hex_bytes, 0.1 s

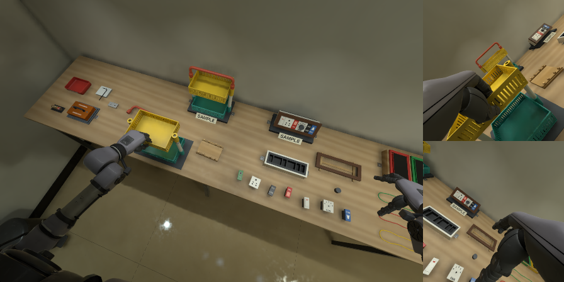R 565 613 76, 0 100 0, 34 0 94, 96, tips 15 -12 123, 26 105 124, 5 106 125, -16 106 122, -40 102 103. L -286 730 310, 12 95 29, -53 31 -79, 0, tips 15 -41 124, 21 -55 125, 5 -51 125, -11 -49 121, -29 -49 109. Base. Head 20 66. Camera 937, 0 91 41, 100 0 0

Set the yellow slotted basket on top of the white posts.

80080080080080080000080080080080080080080080080080080080080080080080581684D800800800FFF800800800800800800800800800800800800800800800800800800800800
